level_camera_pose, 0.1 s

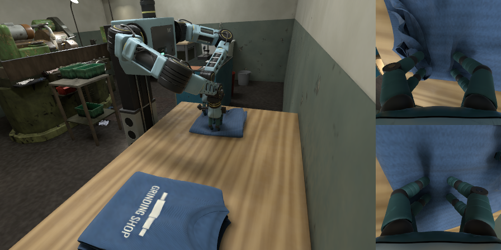R 119 510 927, 9 97 23, 34 -25 91, 30, tips 19 -23 131, 19 23 131, -19 23 131, -19 -23 131. L 99 497 1089, 7 98 19, -34 20 -92, 50, tips 19 33 131, 19 -33 131, -19 -33 131, -19 33 131. Base. Camera 536, -3 47 88, 100 6 0
R530628482509597523534475591030t500500500i500500500m500500500r500500500 L525624522507598519466520408050t500500500i500500500m500500500r500500500 B500500500

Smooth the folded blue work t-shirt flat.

R530629482509597524534475591033t500496501r500497500 L526625526507598519466520408050t499500499i500500501r500499500
